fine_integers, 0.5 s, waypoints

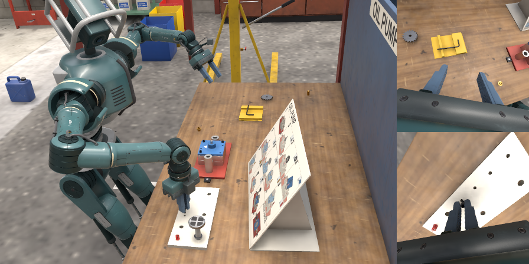R 406 -356 904, 0 0 -100, 56 83 0, 9. L 409 347 1034, 58 -27 -77, -43 -91 0, 59. Base. Camera 680 -1291 1743, -19 84 -51, 98 17 -8
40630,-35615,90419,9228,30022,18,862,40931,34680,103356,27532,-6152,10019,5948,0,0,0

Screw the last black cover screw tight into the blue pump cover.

43706,-23960,94847,639,31390,-84,0,40948,34689,103343,27531,-6150,10018,5948,-3,1,0
